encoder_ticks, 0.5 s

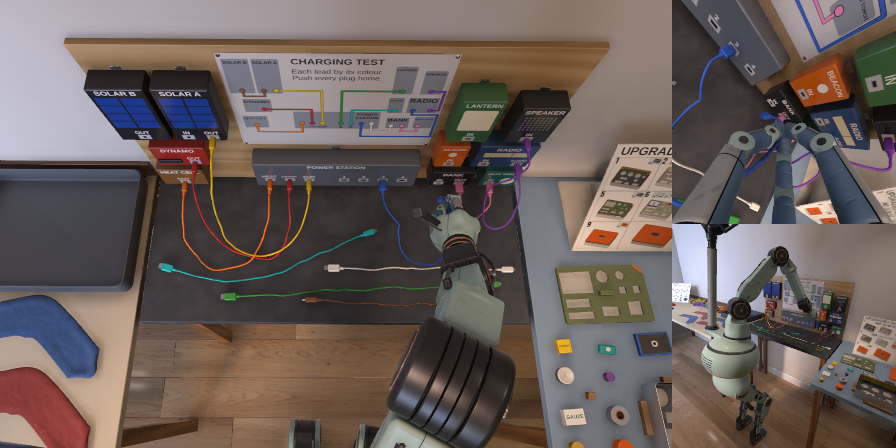R joints 23 28 115 -42 -31 88, 591 -178 959, 81 -1 -58, 28 -87 40, 0, tips 0 -7 148, 4 3 148, -8 4 148. Torso joints 263. Base. Camera 178 31 1877, 35 2 -94, 9 -100 1
2312,2365,3356,1565,1699,3047,0,0,-7,148,4,3,148,-8,4,148,263,0,0,2048

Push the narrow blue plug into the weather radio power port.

2283,2443,3377,1694,1628,2920,0,0,4,143,-7,-5,141,5,-2,142,263,0,0,2048
